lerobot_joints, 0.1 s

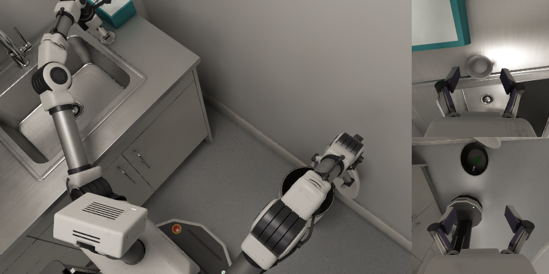R joints 143 2 81 -2 -63 0, 614 -264 929, 0 0 -100, 0 -100 0, 96. L joints 143 50 43 -30 -80 135, 533 718 949, 17 -3 -98, -18 -98 0, 82. Torso joints 469. Camera 177 -295 2064, 23 34 -91, 66 -74 -11
{"right_j1.pos": 143.4, "right_j2.pos": 2.2, "right_j3.pos": 80.5, "right_j4.pos": -1.9, "right_j5.pos": -62.8, "right_j6.pos": -0.4, "right_grip.pos": 100, "left_j1.pos": 142.6, "left_j2.pos": 49.6, "left_j3.pos": 43.2, "left_j4.pos": -30.2, "left_j5.pos": -80.4, "left_j6.pos": 135.3, "left_grip.pos": 85, "t1.pos": 469.2}

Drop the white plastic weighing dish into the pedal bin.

{"right_j1.pos": 143.4, "right_j2.pos": 2.2, "right_j3.pos": 80.6, "right_j4.pos": -1.9, "right_j5.pos": -62.7, "right_j6.pos": -0.4, "right_grip.pos": 100, "left_j1.pos": 142.8, "left_j2.pos": 50.4, "left_j3.pos": 45.8, "left_j4.pos": -30.9, "left_j5.pos": -77.8, "left_j6.pos": 136.2, "left_grip.pos": 85, "t1.pos": 469.2}
